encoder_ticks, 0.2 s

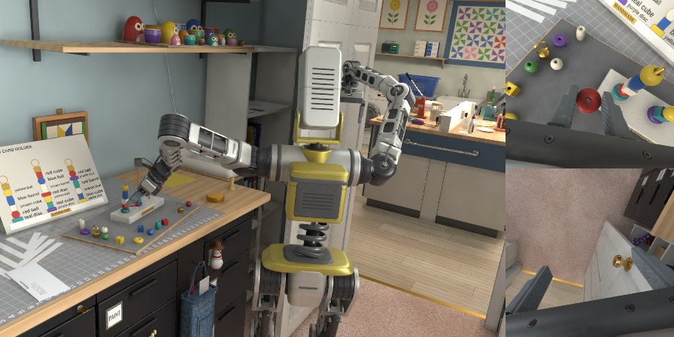R joints 144 20 -127 64 -41 102 -148, 471 -173 394, 0 0 -100, 0 100 0, 110. L joints 54 137 -89 132 45 -61 -68, 114 624 108, -2 67 -74, 100 2 0, 33. Torso joints 424. Base. Camera -1425 215 719, 96 -1 -29, 1 -100 7
3684,2278,601,2778,1583,3208,368,110,2657,3612,1039,3551,2564,1349,1277,33,424,0,0,2048

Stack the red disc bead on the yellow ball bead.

3684,2278,601,2779,1584,3207,368,110,2635,3615,1169,3556,2657,1349,1169,0,424,0,0,2048
